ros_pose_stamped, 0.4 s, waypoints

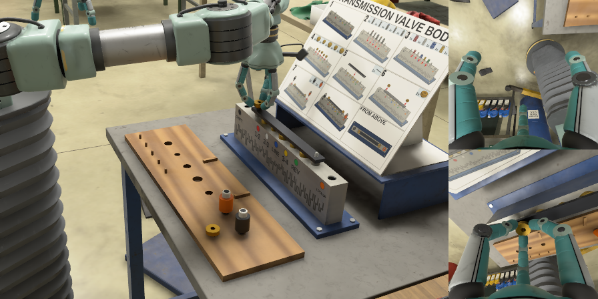R 583 -371 139, 0 0 -100, -98 -18 0, 22, tips 0 -19 146, 17 9 145, -16 9 146. L 439 110 280, 0 0 -100, 0 -100 0, 142, tips 0 82 147, 71 -41 147, -71 -41 147. Base. Camera -412 -1007 644, 71 52 -48, 61 -79 4
right_pose: {position: {x: 0.5834, y: -0.3715, z: 0.1393}, orientation: {x: -0.769, y: 0.639, z: 0.001, w: 0.000}}
right_gripper: {position: 0.0218}
right_thumb: {thumb_x: 0.0000, thumb_y: -0.0191, thumb_z: 0.1457}
right_index: {index_x: 0.0168, index_y: 0.0094, index_z: 0.1454}
right_middle: {middle_x: -0.0159, middle_y: 0.0092, middle_z: 0.1455}
left_pose: {position: {x: 0.4395, y: 0.1097, z: 0.2804}, orientation: {x: -1.000, y: 0.000, z: 0.001, w: 0.001}}
left_gripper: {position: 0.1421}
left_thumb: {thumb_x: 0.0000, thumb_y: 0.0820, thumb_z: 0.1466}
left_index: {index_x: 0.0711, index_y: -0.0411, index_z: 0.1465}
left_middle: {middle_x: -0.0711, middle_y: -0.0411, middle_z: 0.1465}
base: {forward: 0.0000, left: 0.0000, turn_left: 0.000}

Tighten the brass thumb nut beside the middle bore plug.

right_pose: {position: {x: 0.5828, y: -0.3718, z: 0.1397}, orientation: {x: -0.338, y: 0.941, z: 0.001, w: 0.001}}
right_gripper: {position: 0.0071}
right_thumb: {thumb_x: 0.0000, thumb_y: -0.0082, thumb_z: 0.1407}
right_index: {index_x: 0.0040, index_y: 0.0033, index_z: 0.1393}
right_middle: {middle_x: -0.0020, middle_y: 0.0007, middle_z: 0.1377}
left_pose: {position: {x: 0.4390, y: 0.1096, z: 0.2806}, orientation: {x: -1.000, y: 0.000, z: 0.002, w: 0.001}}
